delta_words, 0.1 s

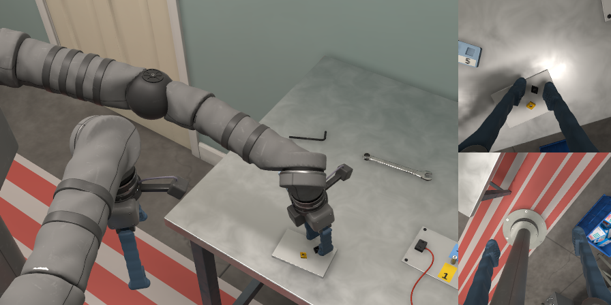R -212 797 566, 0 100 0, 13 0 -99, 124. L 123 1008 716, 17 98 8, 45 0 -90, 30. Camera 1047, -5 71 70, 100 7 0

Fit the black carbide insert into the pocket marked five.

R right 0 L right 1 down 15 near 2 tipaway 0 close 11
